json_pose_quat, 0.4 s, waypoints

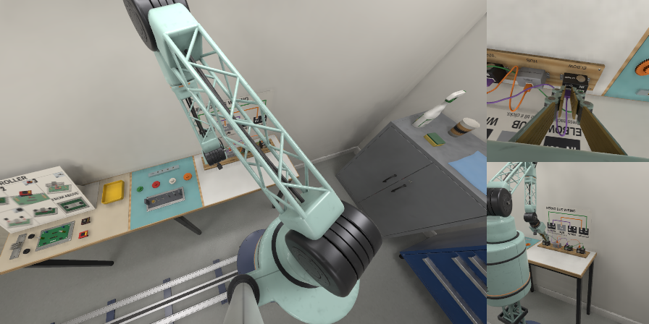R 684 189 90, 59 0 -81, -1 100 0, 15. Base. Head -17 58. Camera 45 189 968, 51 -16 -85, -30 -95 0
{"arm": {"position": [0.684, 0.189, 0.090], "rotation": [0.307, -0.007, 0.952, 0.000], "gripper": 0.015}, "base": [0.000, 0.000, 0.000], "head": [-0.304, 1.009]}

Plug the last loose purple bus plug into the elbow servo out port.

{"arm": {"position": [0.684, 0.189, 0.080], "rotation": [0.303, -0.008, 0.953, 0.000], "gripper": 0.000}}
